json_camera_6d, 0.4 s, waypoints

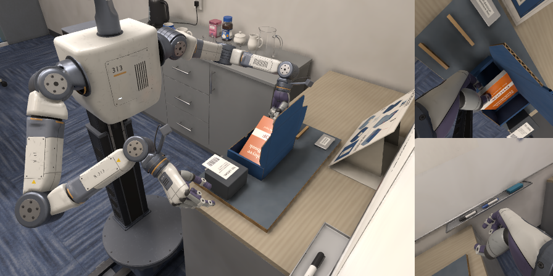R 4 150 777, 84 34 43, 14 62 -77, 27, tips 15 18 124, 16 76 125, 6 43 74, -10 40 66, -21 39 59. L 273 -61 1197, -56 78 -29, -39 -55 -74, 0, tips 23 -45 123, 15 -67 125, 7 -45 63, -10 -43 56, -22 -42 51. Camera 1663, 1 -78 -63
{"right": {"position": [0.004, 0.150, 0.777], "rotation": [0.529, -0.705, -0.472, 0.142, 0.623, -0.769], "gripper": 0.027, "thumb": [0.015, 0.018, 0.124], "index": [0.016, 0.076, 0.125], "middle": [0.006, 0.043, 0.074], "ring": [-0.010, 0.040, 0.066], "little": [-0.021, 0.039, 0.059]}, "left": {"position": [0.273, -0.061, 1.197], "rotation": [0.733, 0.299, -0.611, -0.389, -0.552, -0.737], "gripper": 0.000, "thumb": [0.023, -0.045, 0.123], "index": [0.015, -0.067, 0.125], "middle": [0.007, -0.045, 0.063], "ring": [-0.010, -0.043, 0.056], "little": [-0.022, -0.042, 0.051]}}

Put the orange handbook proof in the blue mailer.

{"right": {"position": [0.004, 0.150, 0.777], "rotation": [0.530, -0.705, -0.472, 0.142, 0.623, -0.769], "gripper": 0.027, "thumb": [0.015, 0.018, 0.125], "index": [0.016, 0.076, 0.125], "middle": [0.007, 0.044, 0.074], "ring": [-0.010, 0.040, 0.066], "little": [-0.022, 0.039, 0.059]}, "left": {"position": [0.268, -0.039, 1.203], "rotation": [0.756, 0.329, -0.566, -0.423, -0.414, -0.806], "gripper": 0.000, "thumb": [0.022, -0.054, 0.119], "index": [0.016, -0.058, 0.123], "middle": [0.007, -0.045, 0.063], "ring": [-0.010, -0.043, 0.056], "little": [-0.022, -0.041, 0.051]}}
